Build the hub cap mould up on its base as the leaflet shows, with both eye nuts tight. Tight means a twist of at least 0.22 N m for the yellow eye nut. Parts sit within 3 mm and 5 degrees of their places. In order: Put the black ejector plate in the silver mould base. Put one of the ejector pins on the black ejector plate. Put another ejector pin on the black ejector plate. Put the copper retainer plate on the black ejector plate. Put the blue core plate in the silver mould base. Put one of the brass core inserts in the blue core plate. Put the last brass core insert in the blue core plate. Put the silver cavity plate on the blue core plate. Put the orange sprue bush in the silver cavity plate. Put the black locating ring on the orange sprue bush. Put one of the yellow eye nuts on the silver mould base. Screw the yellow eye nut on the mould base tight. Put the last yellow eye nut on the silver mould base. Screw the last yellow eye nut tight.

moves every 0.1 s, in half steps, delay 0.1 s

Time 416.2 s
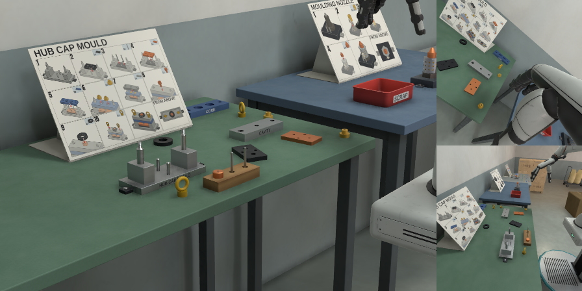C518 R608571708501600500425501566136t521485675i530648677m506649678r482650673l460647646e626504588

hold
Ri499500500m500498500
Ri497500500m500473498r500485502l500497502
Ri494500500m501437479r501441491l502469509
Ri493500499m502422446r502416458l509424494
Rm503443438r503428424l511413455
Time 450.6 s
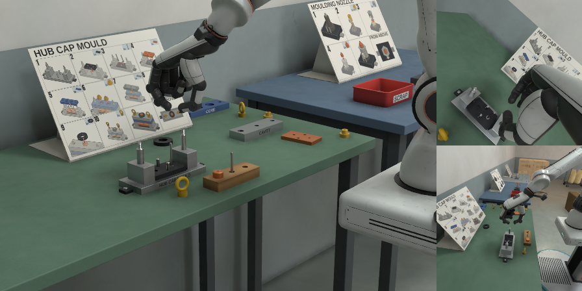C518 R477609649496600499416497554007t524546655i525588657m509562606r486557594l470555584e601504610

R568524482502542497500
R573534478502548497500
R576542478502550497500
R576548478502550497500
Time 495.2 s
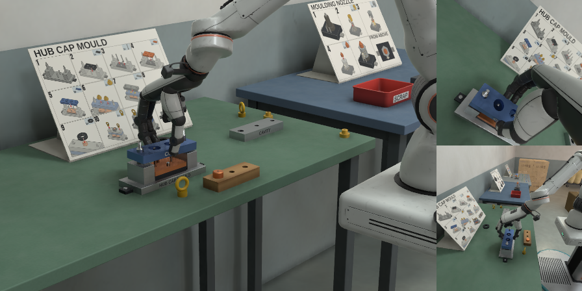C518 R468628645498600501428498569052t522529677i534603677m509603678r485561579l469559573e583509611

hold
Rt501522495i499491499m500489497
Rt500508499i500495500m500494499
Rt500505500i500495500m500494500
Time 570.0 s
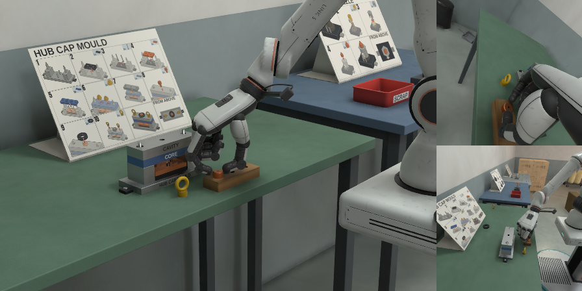C518 R499642633496600499404496472008t524546654i525589657m509562605r486557594l470556584e597506615

Rt501501500i501495500
Rt500502500i501494500
Rt500499500i500498499
Rt500502499i500497498m500500498r500500498l500500498
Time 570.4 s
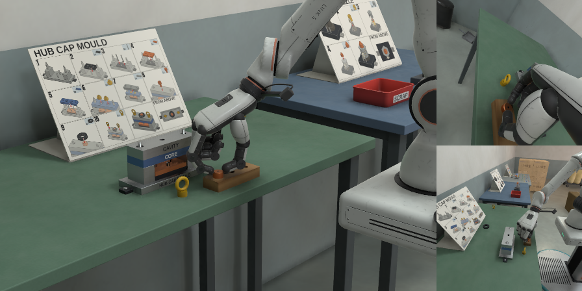C518 R499642633496600499404496472006t524546655i525585658m509562605r486557594l470556584e597506615

R503498500i500497497m500499495r500500496l501500496
R503494500t501505498i501496498r500500496
R503488500m500500495r500500496l501501496
R502484501m500500496r500501496
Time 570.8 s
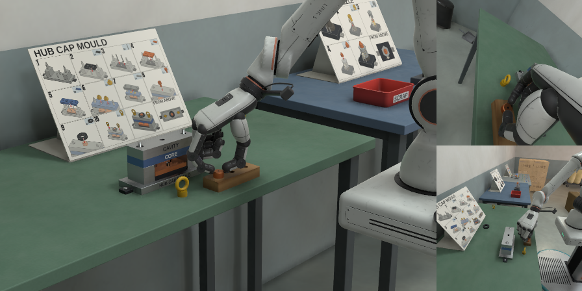C518 R499641633496600499404496472005t524546654i526584656m509561601r486557590l470556581e597505615

R502478501t500505498i500495498m500500496r500501496l500501497
R502474501m500500496r500501496l500501497
R501470498t501506498i501494498m500500496r500501496l500501497
R501470498m500500496r500501496l500501497
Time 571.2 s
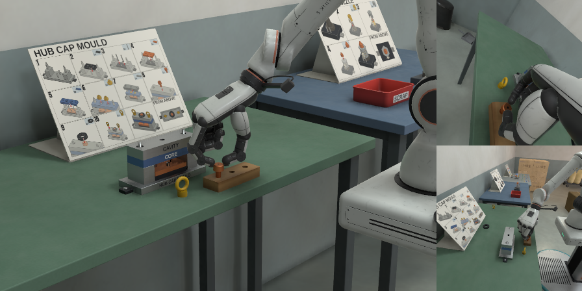C518 R499637633496600499404496473005t524547654i525584656m509561595r486558585l470557577e600505613

R502478501m500501496r499501497l500501497
hold
Rt500506497i501494497m500502498r499502498l500501498
hold
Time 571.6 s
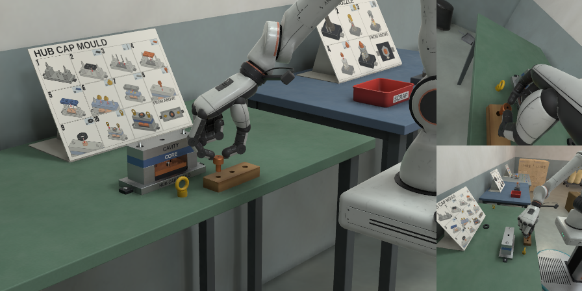C518 R499633633496600499404496472005t525547655i526584657m509562591r486559581l469559573e603504611

Rm500501498r500502498
R500492500500502500500
R497482500500506500500
R487470507498516499500
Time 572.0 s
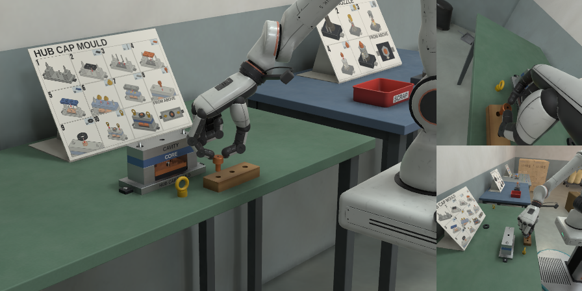C518 R499632633496600499404496474006t525547655i526584657m509564589r486561580l469559572e603504611

R473462515498526499500
R464458517497532500500
R462462516497536500500
R465466516498536499500
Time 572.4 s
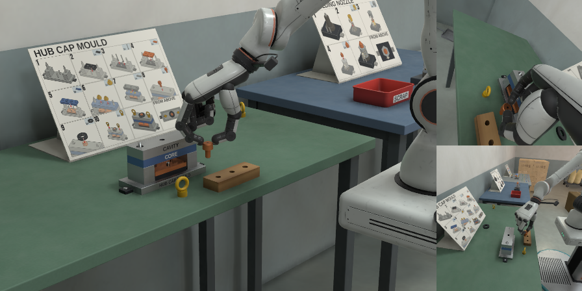C518 R492625636496600498400496494006t525547655i526584657m509564589r486561580l469559572e606504610

R469470514500532500500
R472472514500530503500
R475476513499528502500
R476478512500526500500
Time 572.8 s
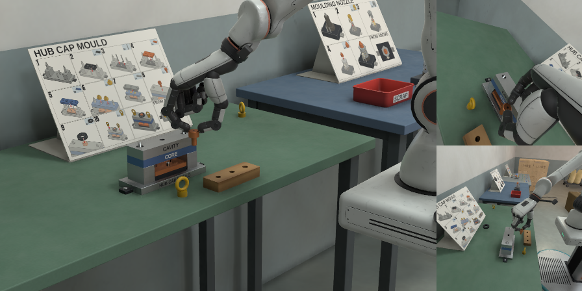C518 R485618639495600497402496519006t525547655i526584657m509564589r486561580l469559572e606504609

R476480512500526500500
R475478513499528502500
R473478515499528502500
R467478517500532500500
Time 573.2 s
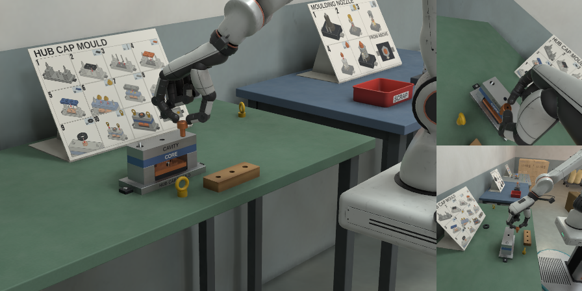C518 R479614641495600497408496539006t525547655i525584657m509564589r486561580l469559572e604504609

R457480520500536500500
R456490521500538503500
R471514515500532503500
R488530509502524501500
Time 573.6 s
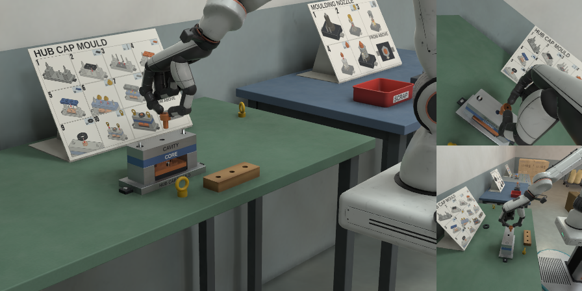C518 R469611645493600497421496561006t525547655i525584657m509564589r486561580l469559572e596505610

R498528503502516501500
R503518500502510501500
hold
R504500501
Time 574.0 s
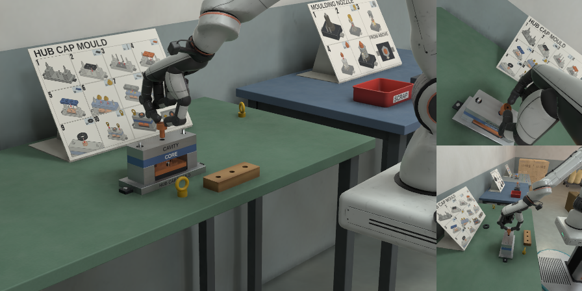C518 R468617645492600498428496570006t525547655i526584657m509564589r486561580l469559572e591506610

hold
R502498501
hold
R501500498
R501500498501502498500
R503502500
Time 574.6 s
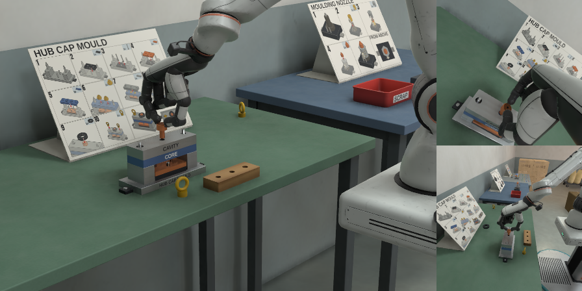C518 R468617645492600498428495569006t525547655i525584657m509564589r486561580l469559572e591507610

R503502502
R504504505
R502504504
R502504501
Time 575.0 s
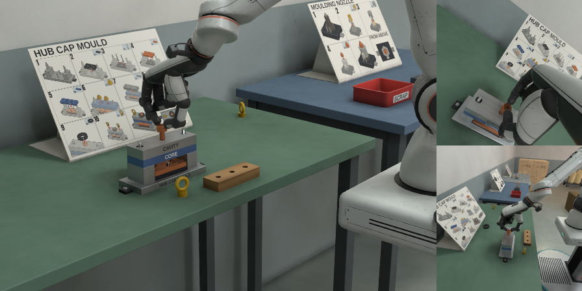C518 R468618646493600499429496570006t525547655i525584657m509564589r486561580l469559572e590507611

R503506500
R503508500
R503510500
R503508500
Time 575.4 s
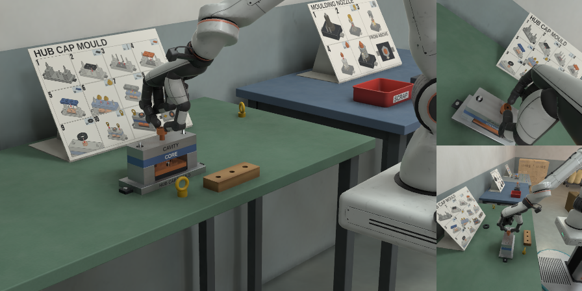C518 R468620646493600499429496570006t525547654i526584657m509564589r486561580l469559572e589507611

R504508501
R504508501
R502508501
R502508501
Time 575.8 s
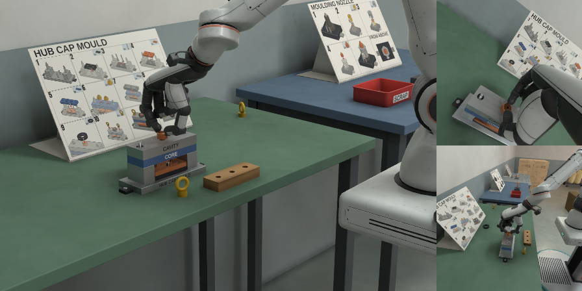C518 R468623646493600499429496570006t525547654i526584657m509564589r486561580l469559572e588507611

R503506500
R504504501
R502498501
R503498500
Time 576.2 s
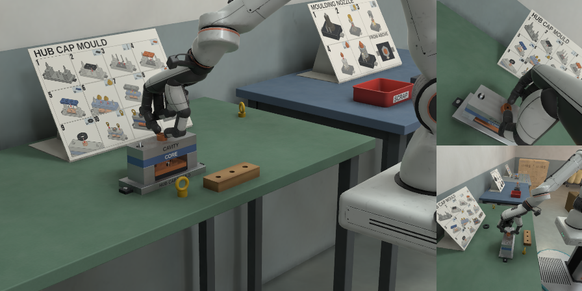C518 R468623646493600499429495570006t525547654i526584657m509564589r486561580l469559572e587508611

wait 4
Ri501495498
Rt500503499i500498499
Rt500499500i500501500
hold
Rt500498500i500502500
Rt500497500i500503500
Rt500496500i499505500m500499507r500497504l500499502
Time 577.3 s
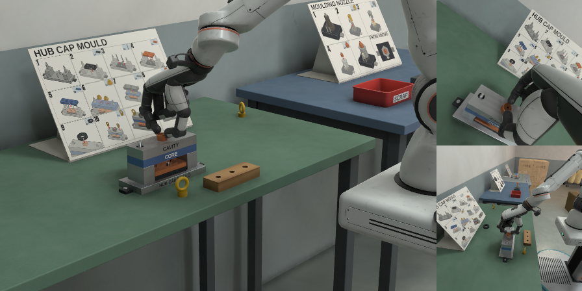C518 R468624646493600499429496570007t525546654i526585657m509564589r486561580l469559572e587508611

Rt500498500m500497510r500497509l501497508
Ri499503500m500499512r500497509l501498505
Rm500500509r500499504l501498508
Rm500501506r500500503l501499506
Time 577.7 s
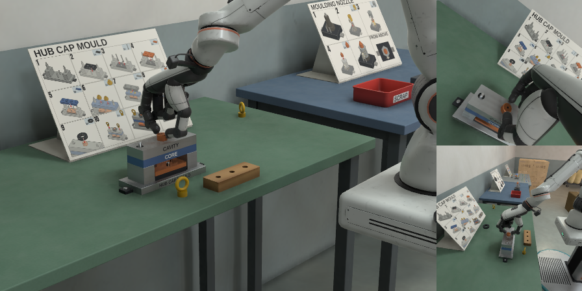C518 R468624646493600499429496570012t525543654i525590657m509561599r486557587l469557578e587508611

Rr500500503
Rm500500502r500501504
Rr500500503
Rr500500503
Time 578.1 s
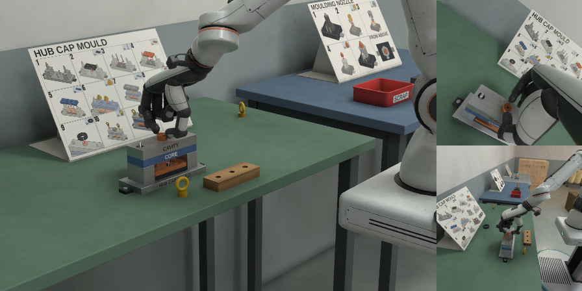C518 R468624646493600499429496570012t524543654i524591657m509562604r486557591l470555584e587508611

Rt500499500i500501500
R503490502500502500500t499493500i499506499
R502478507500508500500t498488503i498512502
R501476528500518500500t498489504i498511503
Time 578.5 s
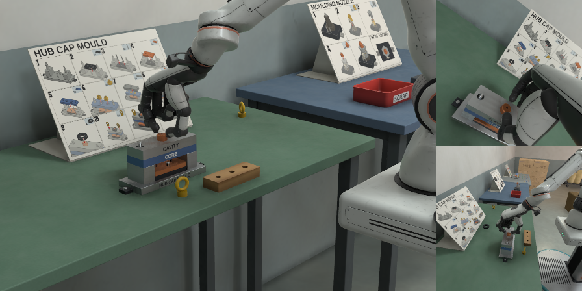C518 R468622646493600499430496571017t524539654i524594656m509562605r486557594l470556584e587508611

R499482557500530497500t499493503
R496494578500540497500
R495504585500548497500
R495512585502552497500
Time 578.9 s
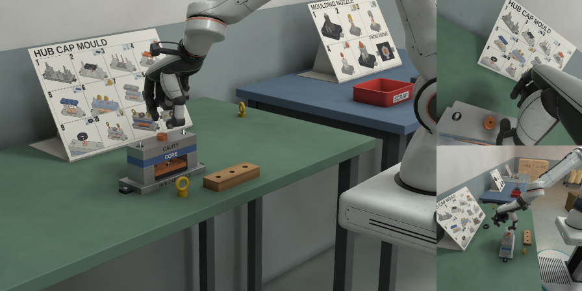C518 R467620659494600500449497586031t523530658i523603660m509562605r486557594l470556584e583509613

R496514580502554497500
R497514576502552497500
R495512575502550497500
R495514575501552496500
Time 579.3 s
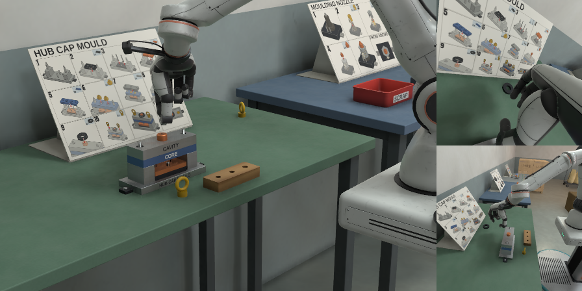C518 R466623677497600502487498599032t523530658i523603660m509562605r486557594l470556584e570516618

R496516573501552496500
R495520575500552497500
R495522575500552497500
R496526573500548497500
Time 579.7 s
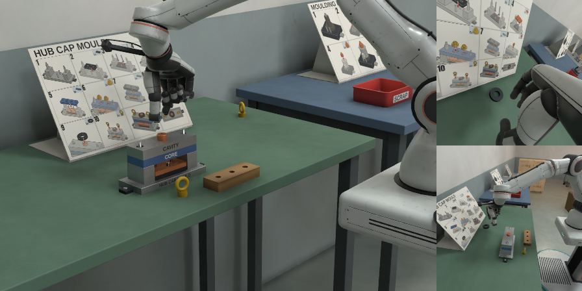C518 R464626693500600501527499596032t523530658i523603660m509562605r486557594l470556584e555528626

R497528569500542497500
R498532562501538498500
R498544549501534498500
R500550533498528499500
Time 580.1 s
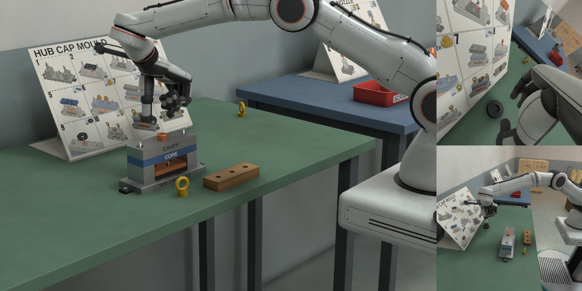C518 R463633707502600501556498583032t523530658i523603660m509562605r486557594l470556584e542548636

R502544517500520500500
R502526504500510500500
R501508498
hold
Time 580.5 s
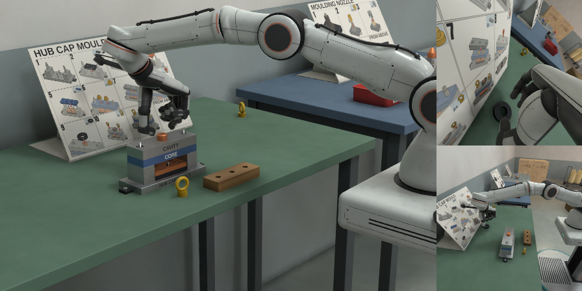C518 R462641710503600499567499575032t523530658i523603660m509562605r486557594l470556584e537564641

R503500500502500501500
hold
hold
hold
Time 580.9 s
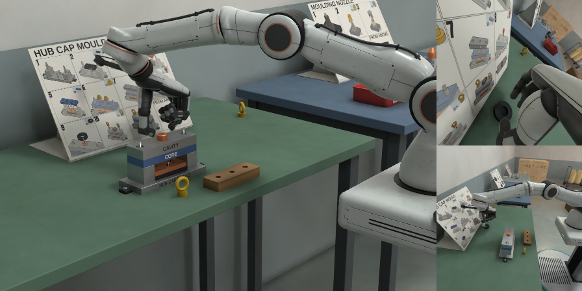C518 R462641710502600500567498575032t523530658i523603660m509562605r486557594l470556584e537564641

hold
R504496501
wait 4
R503500500
R502502501
